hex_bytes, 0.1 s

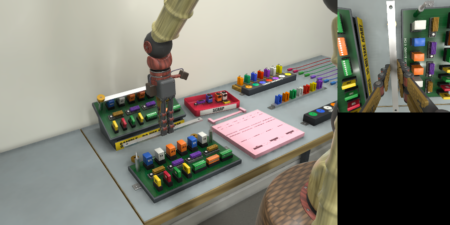R -43 498 865, 0 100 1, 50 0 -86, 17. Base. Camera 589, -3 46 89, 100 6 0

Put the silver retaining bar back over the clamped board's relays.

7FF8CC796800800800EF4800800800
